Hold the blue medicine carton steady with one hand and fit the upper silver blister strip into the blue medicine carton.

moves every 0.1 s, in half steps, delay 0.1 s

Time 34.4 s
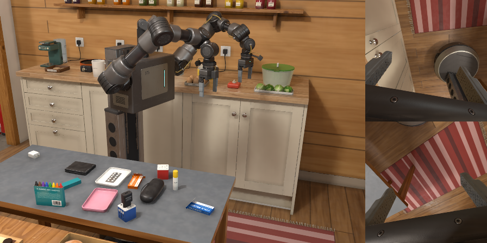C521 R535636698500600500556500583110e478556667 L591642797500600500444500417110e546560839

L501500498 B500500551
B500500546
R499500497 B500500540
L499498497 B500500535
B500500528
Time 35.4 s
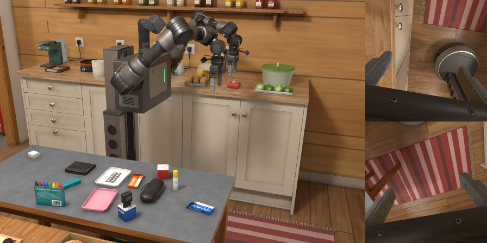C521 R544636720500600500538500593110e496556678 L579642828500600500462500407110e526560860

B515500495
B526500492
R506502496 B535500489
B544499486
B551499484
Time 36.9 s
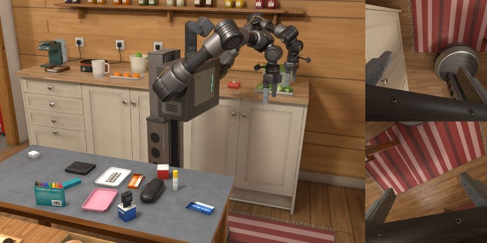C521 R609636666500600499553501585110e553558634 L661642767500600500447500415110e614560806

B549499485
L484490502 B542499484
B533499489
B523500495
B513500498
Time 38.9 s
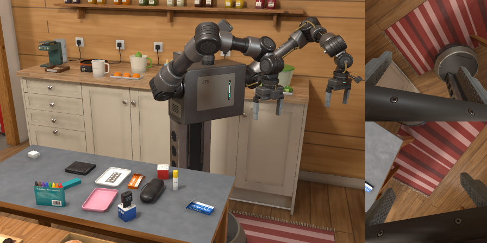C521 R582636605500600500591500541110e520558606 L682641659500600500409500458110e667560714

R501502496 B500500416
B500500417
B500500420
B501501423
L513504516 B501501425
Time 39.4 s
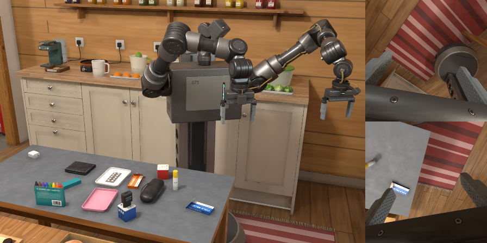C521 R552637590501600501599499517110e498557611 L663641617501600501401501484110e665560683

B499501433
B499501443
B499501450
L503506486 B500501457
R490506483 L490500487 B500501464
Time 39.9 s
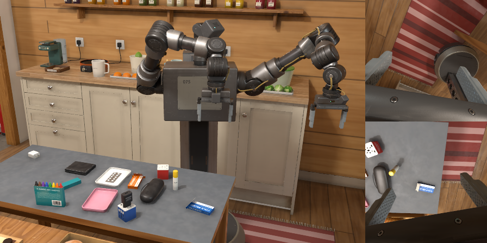C521 R529636591500600500600500493110e481557624 L643642591500600500400500507110e659563651

B501501473
R511496504 L508498507 B500501484
L517504505
L512506496
hold
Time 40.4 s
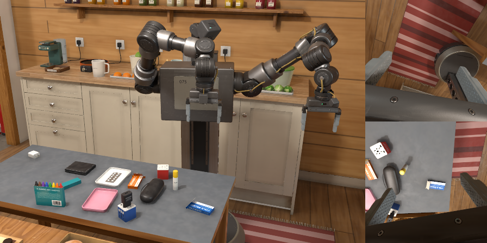C521 R522636591500600500599500488110e477557627 L636642585500600500401500512110e657563645

hold
hold
hold
hold
hold
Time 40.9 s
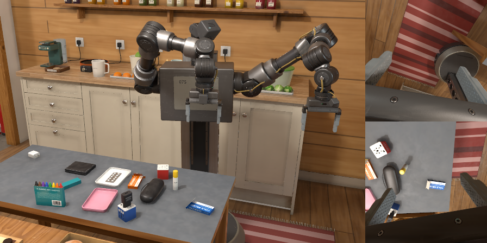C521 R522636591500600500599500488110e477557627 L636641585500600500401500512110e656563645

hold
hold
hold
hold
R505502498 L506504500 B500500500
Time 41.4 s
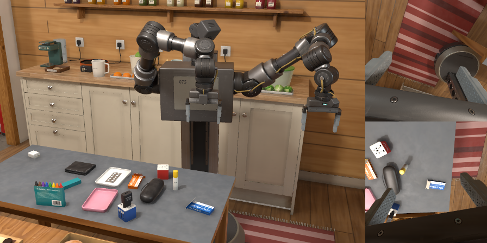C521 R522636591500600500599500488110e477557627 L636641585500600500401500512110e656563645

L508504501
L512502503499498504500
L519500501497496507500
L525502501496496511500
L532504502494494515500e507494531
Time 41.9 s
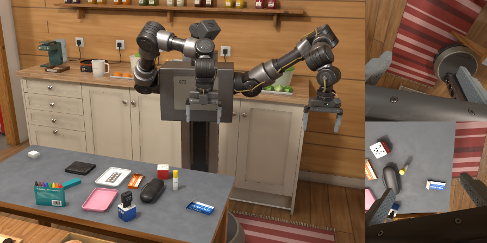C521 R522636591500600500599500488110e477557627 L638642586497600499401497511110e660565647

L535506503493494519500e515500538
L536510506489492522500e522508543
L536514506489494523500e529518546
L537520504489494528500e533528547
L533526502488496532500e537540547
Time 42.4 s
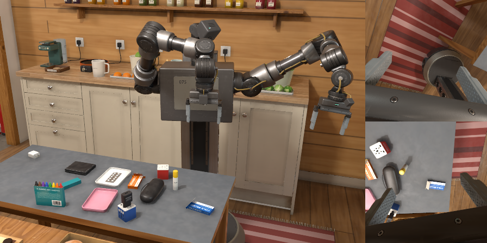C521 R522636591500600500599500488110e477557627 L646644588479597490402480506110e669574657

R504500495 L529536498487496533500e540554546
L521542495486498535500e540566541
L511550489483500538500e538580534
L497554481482504540500e537592527
L481558473482508540500e531600514
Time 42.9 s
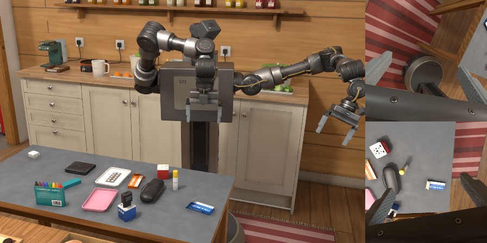C521 R522636591500600500599500488110e477557627 L649654587452585478412453510110e680594665

L466560461481512542500e525612497
L448560447479516541500e516622476
L428554437478520541500e504628463
L409548432476524540500e494618444
L388538424475528537500e479600427
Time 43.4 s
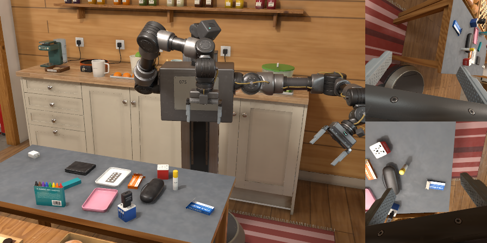C521 R522636591500600500599500488110e477557627 L635666577424560474435431530110e682624658

L369522418473534535500e466578407
L354508419471536529500e457562397
L343496425470538527500e446552386
L336488435470542521500e430538378
L340490452469546514500e422516377
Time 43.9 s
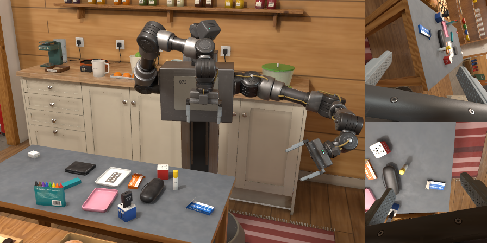C521 R522636591500600500599500487110e477557627 L599668560407534489467429562110e671639633

L352498472466548504500e421494385
L371508490464550494500e421474396
L392512500461548489500e423462405
L411512503460548486500e422450409
L428508504461546485500e423436422
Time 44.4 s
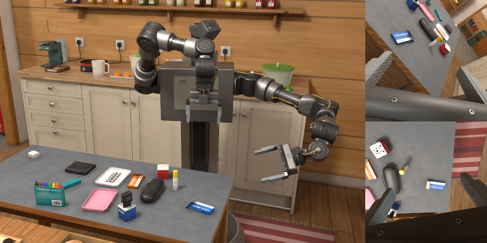C521 R522636591500600500599500487110e477557627 L571667557408536514493449586110e657635614

L442506501462546483500e417426426
L455502499462542481500e420422436
L469498496465540480500e418416446
L481494493466536478500e425416455
L494492489468534479500e424418464
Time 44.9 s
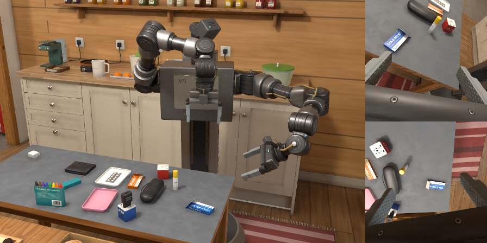C521 R522636591500600500599500488110e477557626 L558667557425558531523479595110e639616598

L503486486471530480500e427418471
L509484482473528481500e430420477
L514484482477524482500e436426483
L516484482479520483500
L517482483482516486500
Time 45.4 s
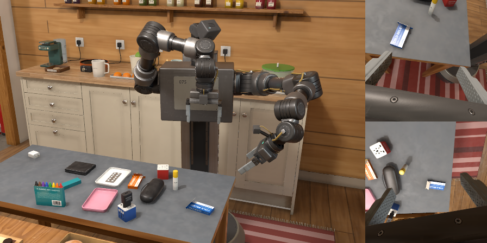C521 R522636591500600500599500488110e477557627 L559663555440574531540494591110e630602595

L517484485485514488500
L515486489488512491500
L512490492492508493500
L507494492495504496500
hold
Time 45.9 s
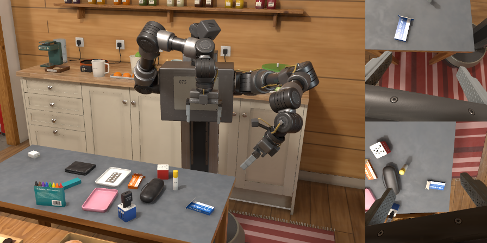C521 R522636591500600500599500488110e477557627 L562659552449581528548500587110e624593595

hold
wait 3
L506504496
hold
hold
hold
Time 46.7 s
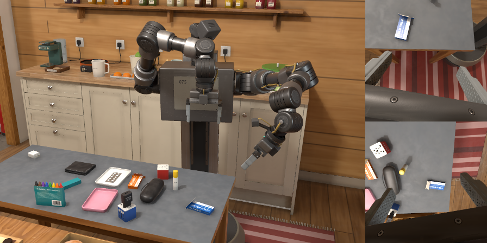C521 R522636591500600500599500488110e477557627 L563660552450582528549500587110e624592595

R489504500500506500490 L499504497500500500497
R473510504500516500464 L497506497500500500488
R444522510500530500500 L493508495
R419532515500544500460 L487510495500500500474
R395540521500558500472 L481514495
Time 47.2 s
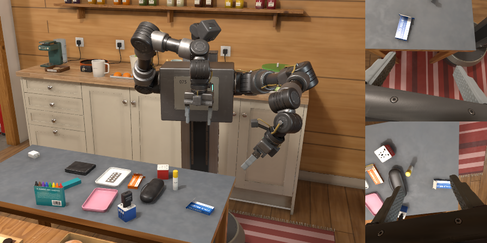C521 R515639593500600499597500475070e471557625 L562660551450582528549500587091e623593595

R380546526500566500481 L476516495500500500484
R373550527502572501500 L472520493
R375552528502576501500 L467522491498500499491
R382552527502576501500 L462528492
R387554524502576501500e337542537 L459530490500500500500
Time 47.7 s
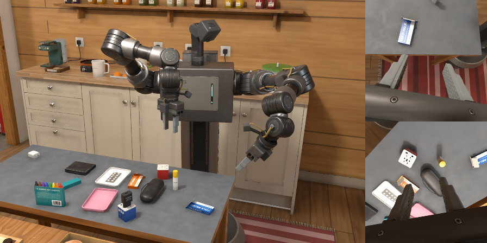C521 R483651600500600499563499423044e435565622 L554665550450582528549500587060e619597592

R392554524502578501500 L456532491
R396554524499578502500 L456536491
R403554522499578502500 L456538491
R408554520499578502500 L459540490
R415552518502578501500 L459540490
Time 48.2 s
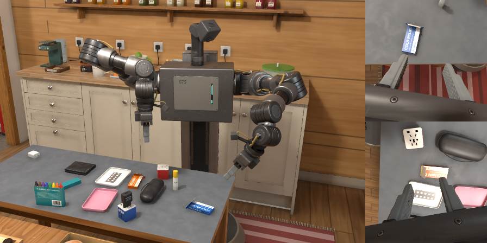C521 R460663605500600499511499401044e416572626 L544672549450582528549500587060e612601589

R420554518502576501500e385558562 L462542493
R427554516500576500500e395556564 L462544493
R434554515499576502500 L464546492
R441552513499578502500 L466548493
R445554513500578500500 L471552493
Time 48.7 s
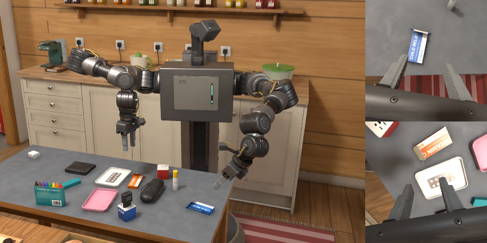C521 R442675609500600500450500413044e399582633 L534682547450582528549500587060e604608586

R453554509500576500500 L474552494
R458554509500576500500 L478552496
R465552508499576502500e438554553 L484550496
R471552508499578502500e443552551 L489546496
R479552505500578500500e449554547 L494540498
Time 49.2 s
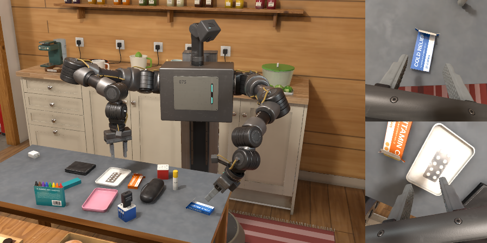C521 R430689612500600500406500466044e389595639 L528694546450582528549500587060e595618584

R484552502500576500500e453554542 L496536499
R488550502500570500500e459550540 L498530499
R493542502500562500500 L499522497
R497532501500546500500 L502518501
R500520500499530502500 L502512501
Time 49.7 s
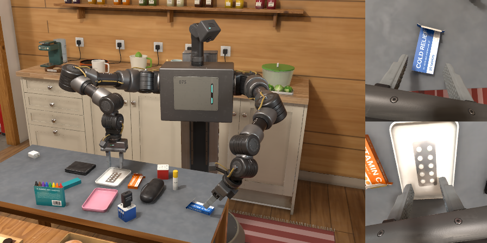C521 R426700612500600500402500520044e386603639 L527700546450582528549500587060e593622584

R502510501499514502500
R504504500500506500500
hold
hold
hold
L503502499
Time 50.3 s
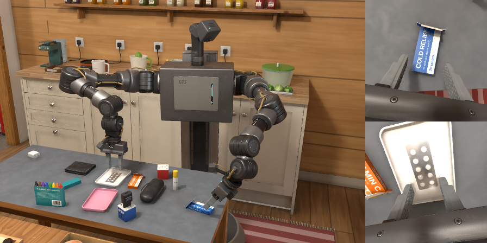C521 R426701613500600500403500526044e386604639 L527701546450582528549500587060e593622584

hold
R509500499
hold
hold
R505502498
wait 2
R506502502500500500497
R507504505
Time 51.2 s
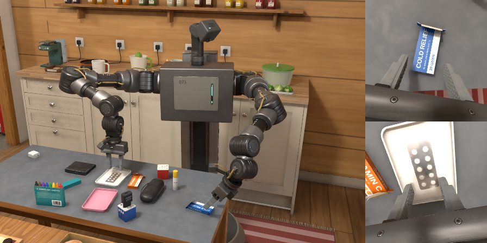C521 R427701612500600500403500526044e386604638 L527701546450582528549500587060e593622584

R508508507
R508510507500498500497
R507510509
R506510507
R506510507
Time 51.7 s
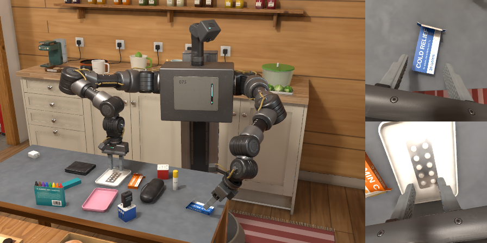C521 R427703614500600500403500525038e386605638 L527701546450582528549500587060e593622584

R507512505
R507512505
R505514504500500500497
R506514502
R506514502
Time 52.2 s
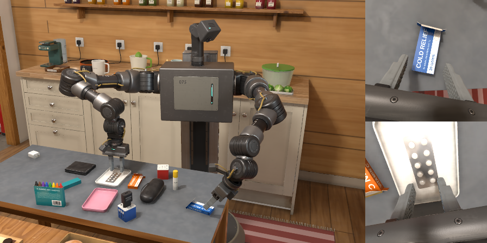C521 R427706616500600500403500525035e386607638 L527701546450582528549500587060e593622584

R506512500
R504510500
R505510498
R504510500
R504510500
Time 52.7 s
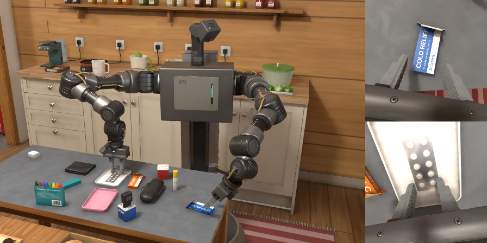C521 R428708616500600500403500525035e386609637 L527701546450582528549500587060e593622584

R504510500
R504500501 L502502501
hold
R504500500
hold
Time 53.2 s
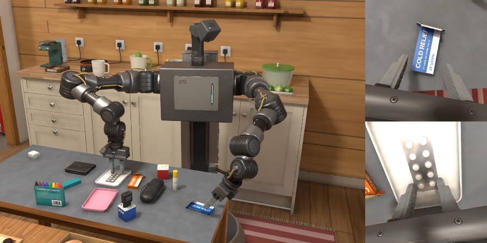C521 R428709616500600499403500525035e386609637 L527701546450582528549500587060e593622584

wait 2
R504502500500500500497
hold
R504500500
R505500498502500501497
hold
